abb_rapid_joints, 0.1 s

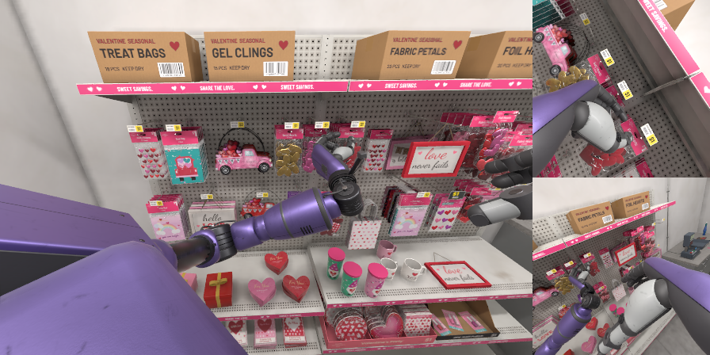R joints 91 37 -50 136 -111 87 -61, 551 -11 1660, 9 75 -65, 99 -12 -1, 168, tips 26 -19 216, 37 182 218, 7 183 219, -22 184 213, -49 181 180. L joints 48 28 -45 101 -48 -85 162, 966 411 1574, 97 3 25, 5 -100 -5, 16, tips 26 -52 218, 35 -110 219, 4 -77 130, -17 -71 116, -37 -68 104. Torso joints 747. Camera 105 63 1816, 66 61 -44, 67 -74 -1
T_ROB_R: MoveAbsJ [91.4,36.6,-49.8,135.6,-110.7,87.5,-60.7], vmax, fine, tool0;
T_ROB_R: g_MoveTo 168.0;
T_ROB_R: Set_thumb [26.2,-18.5,216.2];
T_ROB_R: Set_index [36.9,182.3,218.3];
T_ROB_R: Set_middle [7.0,183.1,219.3];
T_ROB_R: Set_ring [-21.9,183.8,212.8];
T_ROB_R: Set_little [-49.1,180.7,180.0];
T_ROB_L: MoveAbsJ [48.2,27.7,-44.6,101.4,-47.7,-85.0,162.2], vmax, fine, tool0;
T_ROB_L: g_MoveTo 15.6;
T_ROB_L: Set_thumb [26.5,-51.5,217.9];
T_ROB_L: Set_index [35.4,-109.9,219.0];
T_ROB_L: Set_middle [3.6,-76.6,130.2];
T_ROB_L: Set_ring [-17.2,-70.6,116.0];
T_ROB_L: Set_little [-37.1,-67.9,104.0];
Set_torso [747.3];

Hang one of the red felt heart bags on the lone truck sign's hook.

T_ROB_R: MoveAbsJ [91.4,36.7,-49.8,135.6,-110.6,87.4,-60.9], vmax, fine, tool0;
T_ROB_R: Set_thumb [26.1,-18.5,216.2];
T_ROB_L: MoveAbsJ [47.2,26.8,-42.0,99.6,-48.8,-82.2,162.3], vmax, fine, tool0;
T_ROB_L: g_MoveTo 16.1;
T_ROB_L: Set_thumb [26.3,-51.7,217.8];
T_ROB_L: Set_index [33.6,-112.2,219.4];
T_ROB_L: Set_middle [3.0,-76.2,129.7];
T_ROB_L: Set_ring [-17.3,-70.6,116.4];
T_ROB_L: Set_little [-36.6,-67.9,104.0];
